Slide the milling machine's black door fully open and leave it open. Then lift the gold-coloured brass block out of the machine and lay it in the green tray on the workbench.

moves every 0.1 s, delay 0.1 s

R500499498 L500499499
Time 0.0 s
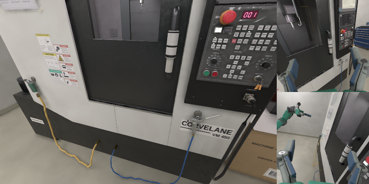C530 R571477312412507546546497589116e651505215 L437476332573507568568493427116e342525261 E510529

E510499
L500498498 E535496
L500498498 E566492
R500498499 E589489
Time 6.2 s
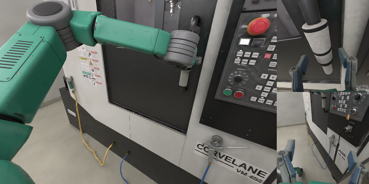C526 R618570258455523586589518542116e628547128 L550527380542531585589500455076e443497344 E538526

R498550491495501500500 L504504514500500500460
R498550491495502500500 L499500505500500500460
R496550489494502500500 L489498506
R495550489494501500500 L478498513
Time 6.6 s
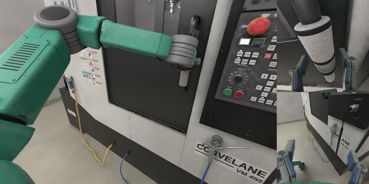C526 R617593254457529585590521538116e628548128 L552529385542531585589501455076e445499345 E538526

R493550489494501500500 L466499522
R493549488494501499500 L454499530500499499460
R488547489494501499500 L437499541499497499460
R484544492494501498500 L428499547499497499460e450519503
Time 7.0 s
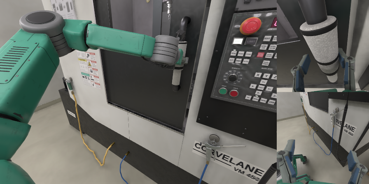C526 R613617250457535583590526535116e627546136 L540529393545531584588501453063e430501349 E538526

R484544492493501498500 L428499547500497499460
R486546489493501499500 L433499543500497499460
R488548486494500499500 L443499536500497500490
R489549483494500499500 L450498530500498501490
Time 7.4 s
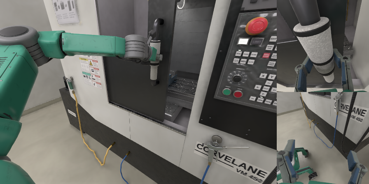C526 R610638244459543580591528532116e635550143 L518529409544530584589499454047e411510347 E538526

R489549481493500500500 L454498528500498501490
R487548481493500500500 L453498528
R485547483493500499500 L449498531
R483546483493500499500 L444498534
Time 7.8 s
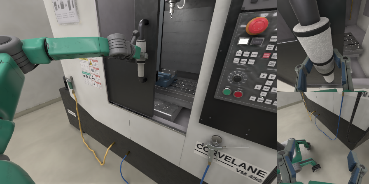C526 R605660237458551576591531529116e636559150 L501529421545531584588500453047e398516344 E538526

R481544483493499499500e497528512 L439498537
R479543482492499499500 L437498538
R477541480491499499500 L437498538
R475540478491498499500 L440498536
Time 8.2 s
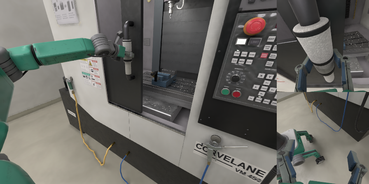C526 R597681229457559569590534527116e635571156 L481529435545531584588500452047e387523341 E538526

R475539477491498499500 L443498534
R475539476491498499500 L445498532
R475539476491498499500 L445498532
R476536477491498499500 L445498532
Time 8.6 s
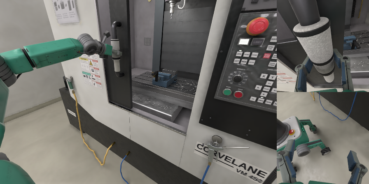C526 R588699219456567559589537525116e632583160 L463529448545531584588500452047e383527339 E538526

R484521486 L447498530
R493505496498499499500 L451498527
L459498522
R499497500 L466498517
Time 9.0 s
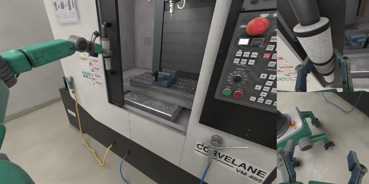C526 R583707214455571554589538524116e629590161 L446529459545531584588500453047e384528339 E538526

R499498499500500500500 L470498514
L472498512
L477498509
hold
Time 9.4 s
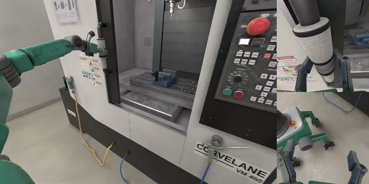C526 R583707213455571554589538525116e629590162 L438529465545531584588500453047e386528340 E538526

hold
hold
hold
hold
R497497501
